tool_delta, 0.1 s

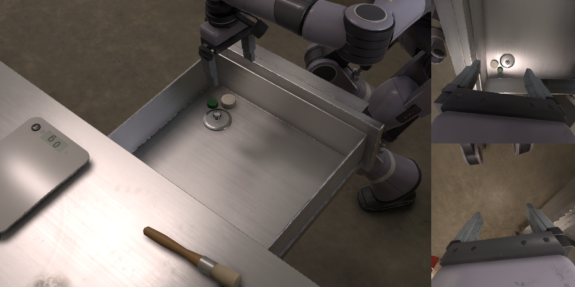R 94 853 1210, 0 100 0, 8 0 -100, 94. L -11 866 897, 8 100 -6, -76 2 -65, 94. Camera 1716, -4 78 62, 100 5 0

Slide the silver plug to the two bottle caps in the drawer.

done
